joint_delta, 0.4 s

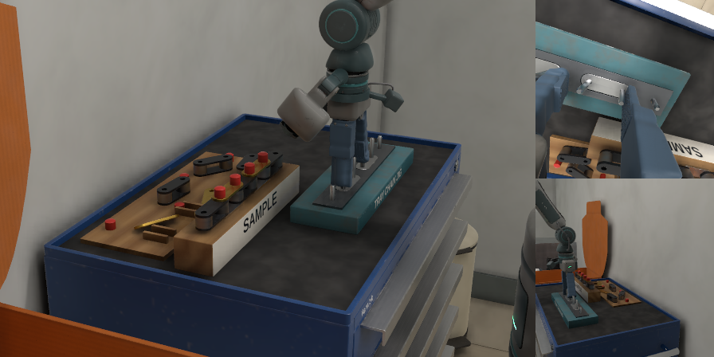R joints 6 20 125 -1 35 -1, 456 -45 54, 0 -1 -100, 7 100 -1, 72. Torso joints 253. Base. Camera 177 1174 558, 29 -88 -38, -95 -32 1

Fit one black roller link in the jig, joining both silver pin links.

R496487496500517504501 B500500500
